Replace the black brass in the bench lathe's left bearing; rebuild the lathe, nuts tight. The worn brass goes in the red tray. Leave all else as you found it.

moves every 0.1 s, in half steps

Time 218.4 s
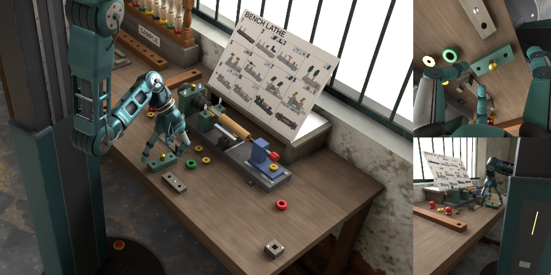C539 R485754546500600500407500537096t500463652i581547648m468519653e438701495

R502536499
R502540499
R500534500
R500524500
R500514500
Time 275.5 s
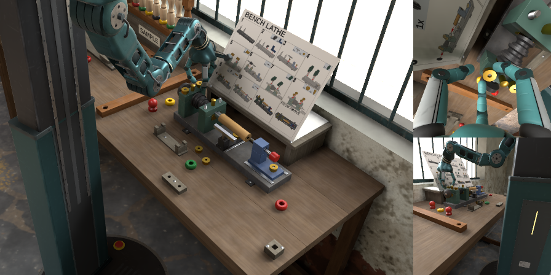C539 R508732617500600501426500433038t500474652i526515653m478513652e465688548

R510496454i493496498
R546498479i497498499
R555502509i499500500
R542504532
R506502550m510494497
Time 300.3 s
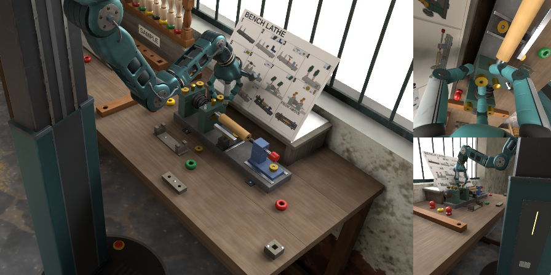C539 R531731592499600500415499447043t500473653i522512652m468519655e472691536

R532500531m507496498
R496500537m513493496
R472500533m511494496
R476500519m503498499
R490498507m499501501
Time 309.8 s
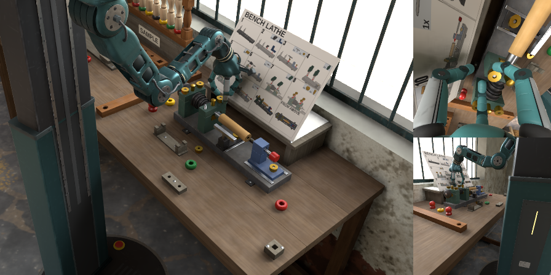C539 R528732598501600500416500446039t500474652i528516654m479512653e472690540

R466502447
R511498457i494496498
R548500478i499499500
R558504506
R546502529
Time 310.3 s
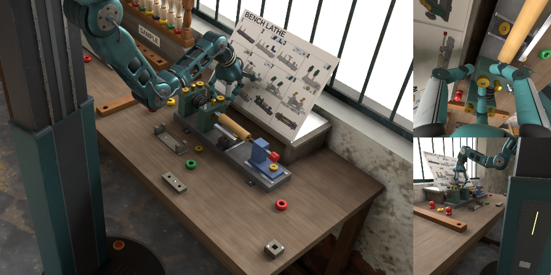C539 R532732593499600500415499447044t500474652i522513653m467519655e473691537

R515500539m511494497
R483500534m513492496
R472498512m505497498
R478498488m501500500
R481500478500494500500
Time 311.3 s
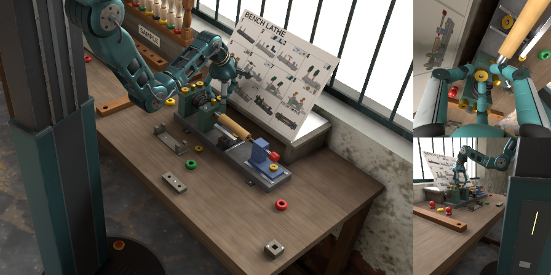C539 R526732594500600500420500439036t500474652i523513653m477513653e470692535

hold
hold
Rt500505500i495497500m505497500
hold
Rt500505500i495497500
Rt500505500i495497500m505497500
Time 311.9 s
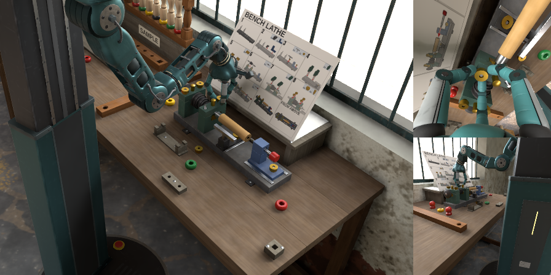C539 R526732594500600500421500439026t500478653i518510653m481511653e470692536

Rt500501500i495497500m505497500
Ri495497500m501500500
Rt500508496i490494494m510494494
R500502500t500524488i473484481m528484481
Rt500535478i462478464m540477465
Rt500528484i468481474m534480474
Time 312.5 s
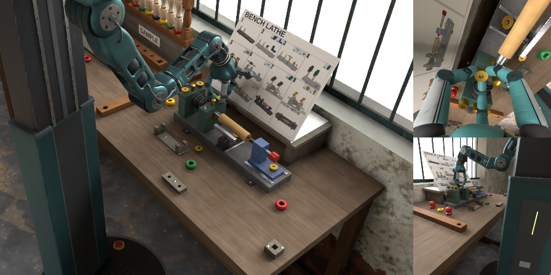C539 R526732594500600500420500439020t500481652i514508652m484509652e470692536

R500498500500502500500t500530481i465479469m536479470
R500498500500508500500t500533478i462478464m539477464
R500498500500516500500t500536475i459476459m542475459
R500498500500524500500t500534477i461477463m540476463
R500498500500528500500t500529482i466480471m535479471
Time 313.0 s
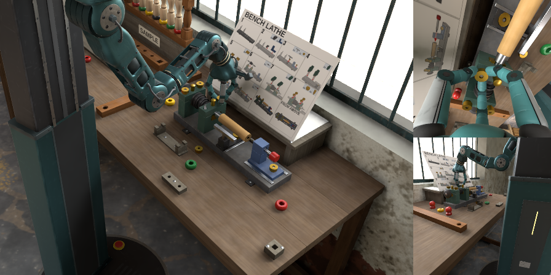C539 R526732594500600500415500447019t500482652i514508652m484509652e470692536

R500498500500528500500t500531480i463479467m538478467
R500498500500524500500t500534477i460477462m541476462
R500498500500520500500t500536475i459476459m542475459
R500498500500514500500
Rm542475460
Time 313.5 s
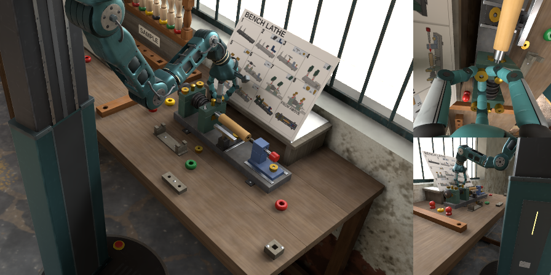C539 R526732594500600500406500466019t500482651i514508652m484509652e470691538

Rm542475460
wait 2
Rt500520490i476486484m525485484
R500496500t500499500i499500500m501500500
Ri501500500m499500500
R500492500t500499500i501500500m499501500
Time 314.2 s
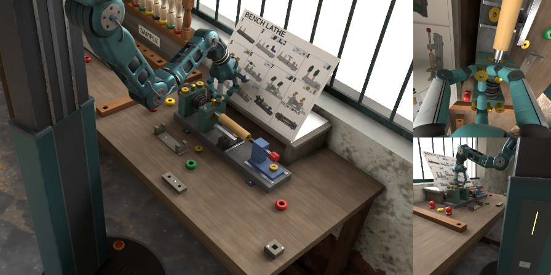C539 R526731594500600500406500467024t500479652i516509653m482510653e470691538

R500478500t500499499i501500499m499500499
R496464495t500498499i501501499m499501499
R481466476500506500500t500494500i506503499m496502499
R464478454500514500500t500496501m496503500
R447498432500520500500t500497501
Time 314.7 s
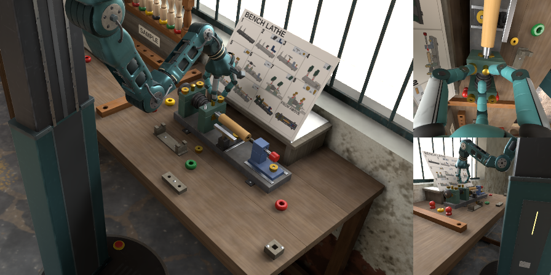C539 R521724587500600500404500473033t500475652i521512652m479512652e468693536

R439518417498526501500i502501501
R443536416498532501500i501501501
R450550425500536500500
R459562435498538501500
R470568444499538502500
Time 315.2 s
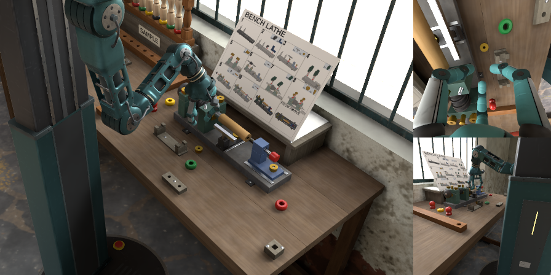C539 R507737567500600500400500505035t500474652i523513653m478513652e453700519

R478568452499538502500
R487566460500538500500
R504560478500536500500
R521552494500534500500
R526536503498526501500
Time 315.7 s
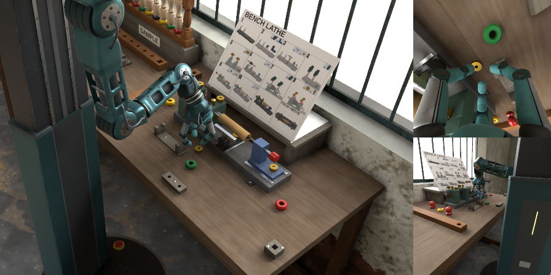C539 R507753560500600500407499538035t500474652i523513653m478513652e450701514

R520522505498516499500
R511512503499508498500
R504506501500504500500
hold
R500500500
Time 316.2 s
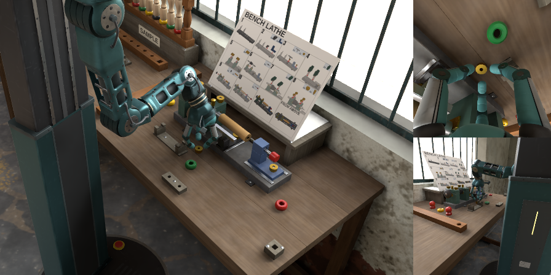C539 R510755561500600500410500543035t500474652i523513653m478513652e453701517

hold
hold
hold
hold
hold
hold
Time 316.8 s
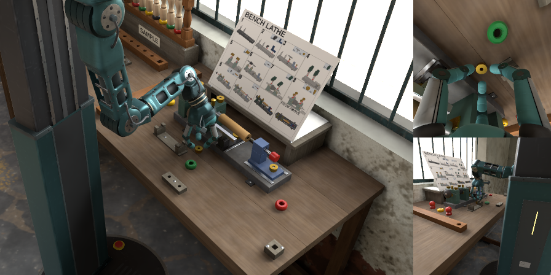C539 R510755561500600500410500543035t500474652i523513653m478513652e453701517

R501516502502500499500
R501530502
R500532500
R500528500
R500516500
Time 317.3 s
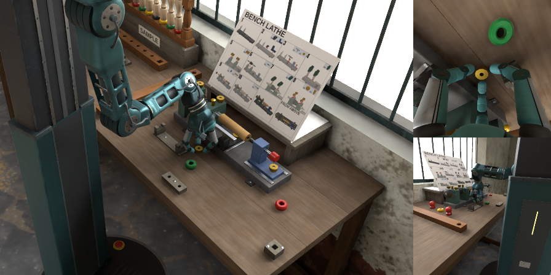C539 R510762561500600500410500543035t500474652i523513653m478513652e453701517

hold
R500500500
hold
Rt500502500i497498499m501499500
Rt500505500i495497499m503498500
Ri495497500
Rt500505500m503498500
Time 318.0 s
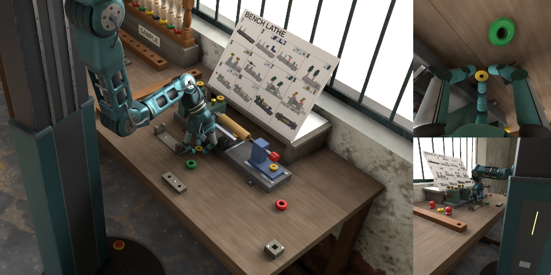C539 R510762561500600500410500543028t500478652i519511652m480512652e453701517

Rt500505500i497498500m503498500
Rt500505500i496498500m503498500
Rt500499500i496497500m499500500
Rt500505498i493496497m506496497
Rt500515492i482489488m519489489
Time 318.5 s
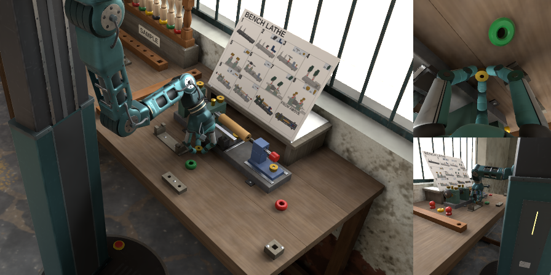C539 R510762561500600500410500543022t500481653i516509653m481511652e453701517

Rt500520490i478487485m524486486
R500496500
R500478500m522487487
R496458499
R471442487500498500500
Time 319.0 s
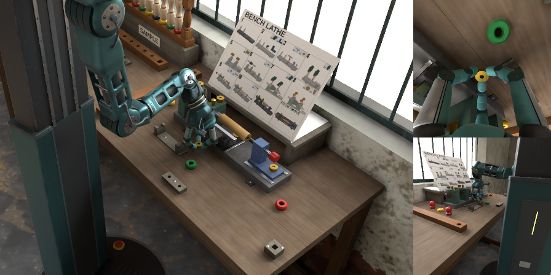C539 R509756561500600501410500543020t500482652i515509652m483510651e452701517

R448432479500494500500t500519490i478487486m523486486
R456420498500492500500t500522488i475486483m526484483
R478410525500490500500t500524486i472484480m529483480
R507412554498490501500t500525485i471483478m530482479
R528424571498490501500m530482479
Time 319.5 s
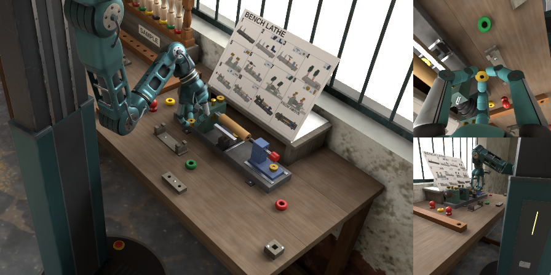C539 R503734566501600500407501536020t500483652i515509651m483510651e452701518

R543440579m530482479
R548456576501496502500
R539470556501496502500
R524482535
R513490517
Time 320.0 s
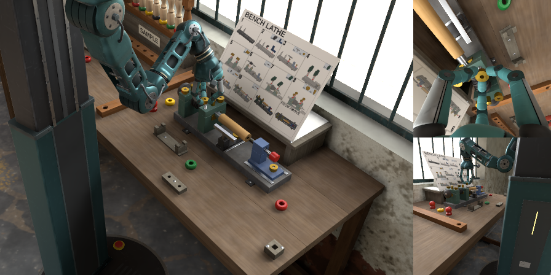C539 R512725581500600500405500532020t500483651i515509651m483510651e463694536

R507494509
hold
R501500502
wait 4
Rm529482479
Rm529482479
Rm529482479
Rm529482479
Rm529481479
R500504500m529481479
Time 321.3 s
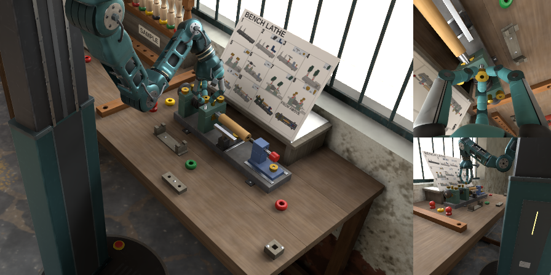C539 R513725582500600500405500532020t500483651i515509651m483510651e464693537

R500508500m529481479
R500510500499498498500m529481479
R500512500m529481479
R498512501m529481479
R498510501m529481479
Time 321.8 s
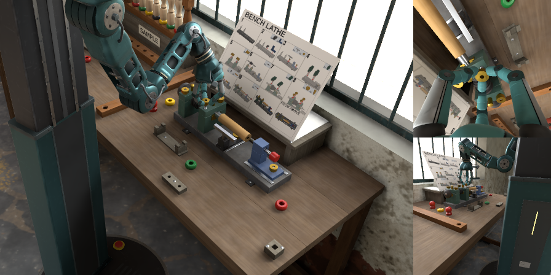C539 R513728582501600500405501531020t500483651i515509651m483510651e463694536

R500510500m529481479
R500512500m529481479
R500512500m529481479
R500510500m529481479
R500508500m529481479
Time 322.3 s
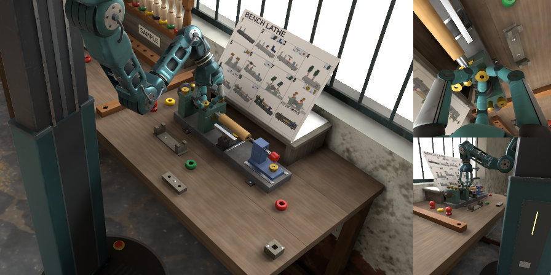C539 R514730582501600500405501532020t500483651i515509651m483510651e463694535

Rm529481479
Rm529481479
Rm529481479
Rt500521489i475486483m525483483
Rt500509496i489493494m511492494
R499502502t500499500i500500501m500500501
Rt500499500i501500500m499500500
R499502502t500499500i501501500m499501500
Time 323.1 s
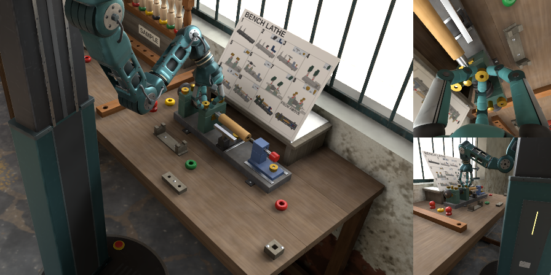C539 R513730582501600500405501532024t500480652i517510652m482511652e463694536

R482500511t500499499i501501499m498501499
R462498521t500496500i504502500m496502500
R454498500t500497499i505503500
R456500471501498502500
R478504452t500510497m499501501
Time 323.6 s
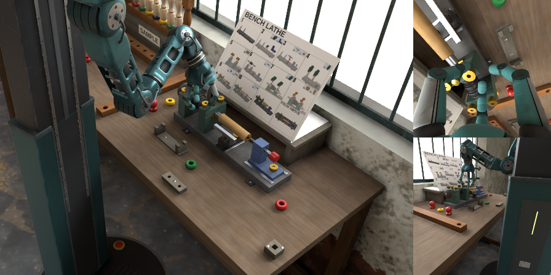C539 R506730580501600500405501531038t500469653i521512652m478513652e459696533

R513502451t500512497
R544500473t500504499i501501500
R560500506t500500501
R542500538t500498501
R532496562
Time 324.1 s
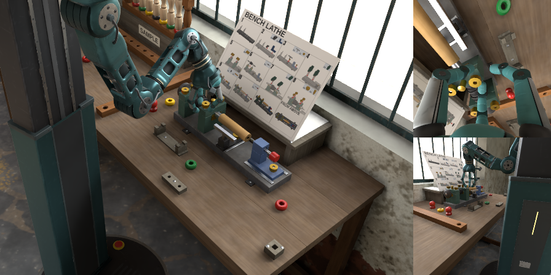C539 R512730580500600500404500529038t500474653i523513652m475515654e462696532

R509500556
R467506530
R448500492
R446496457
R473500441t500509498
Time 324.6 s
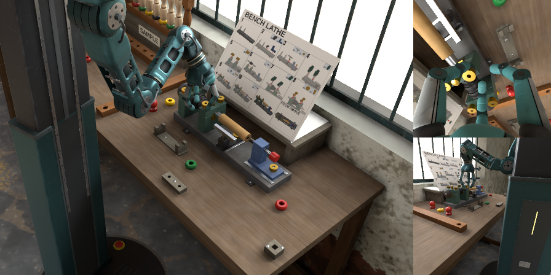C539 R507730581501600500405501531042t500464655i523513652m477513653e459696533

R514500448t500512497
R549500476t500503499
R561502510
R542502540t500499500
R532496562m498501501
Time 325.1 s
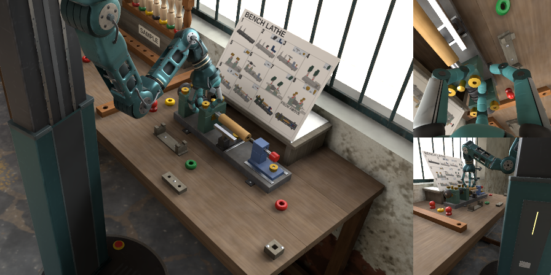C539 R512730580500600500404500529037t500474652i523513652m475514653e462696532

R510500557t500499500m499501500
R469508530m501499499
R450502491
R449496458
R473498441t500509498
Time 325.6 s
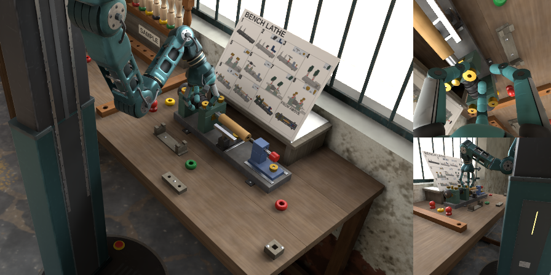C539 R506730580501600500405501531040t500468654i523513652m477513652e459696533

R512500447t500512497
R547502476t500504499
R561504510t500500501
R542502540t500498500
R532498562m498501502
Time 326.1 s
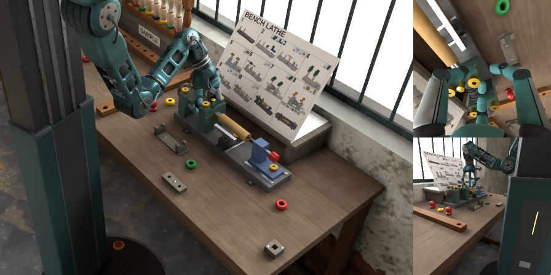C539 R512730580500600500404500529037t500474652i523513652m476514652e461696532

R512500559t500499500m498501502
R469506532
R450500491m501500500
R448496456t500502500
R472500439t500509498
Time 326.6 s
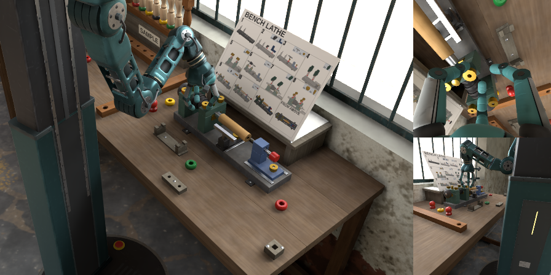C539 R507731581501600500405501531043t500464655i523513652m477513653e459696533

R512500447t500512497
R547502476t500504499
R562504512t500500499
R542502540t500498500
R532496562
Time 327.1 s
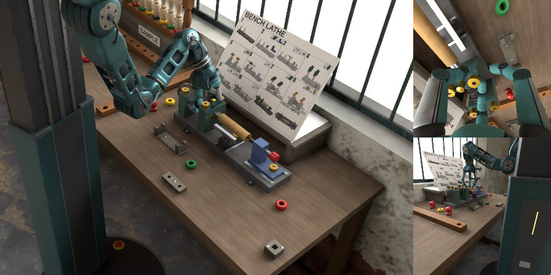C539 R510731577498600499404498529034t500474652i523513652m479512652e461696532

R512500559m497502501
R471508531
R450502491m501500500
R446496457
R472498439t500509499
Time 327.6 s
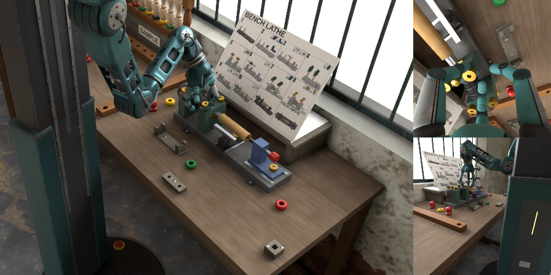C539 R506731580501600500405500531040t500468653i523513652m477513653e459696533

R512500447t500512498
R548502478t500504499
R563504511t500499500
R542502540t500498500
R532496562
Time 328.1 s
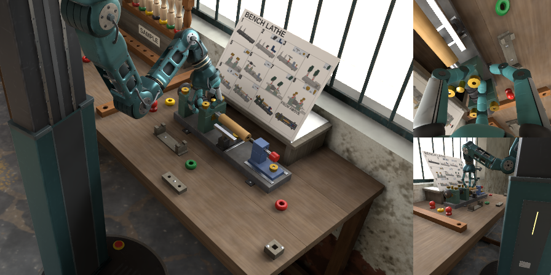C539 R512730579500600500404500529037t500474652i523513652m476514653e461696532

R512500557m497502500
R469506530m500500499
R450502493
R449496458m501500500
R473498441t500509498
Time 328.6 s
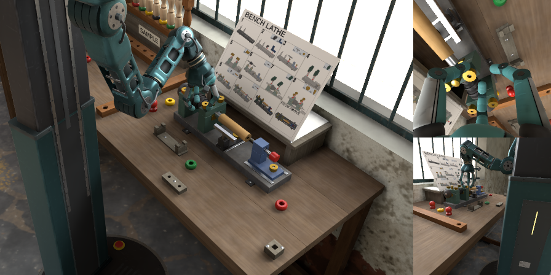C539 R506731580501600500405500531040t500469654i523513652m477513652e459696533

R510500447t500512497
R526502468t500503499
R520504488
hold
hold
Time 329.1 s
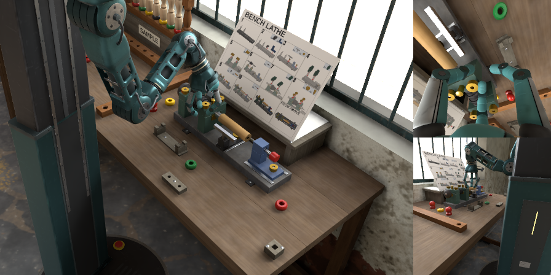C539 R510731574500600500405500531035t500475652i523513652m477513652e458698528

Rt500499500
hold
R509500504
R535500515
R544500531
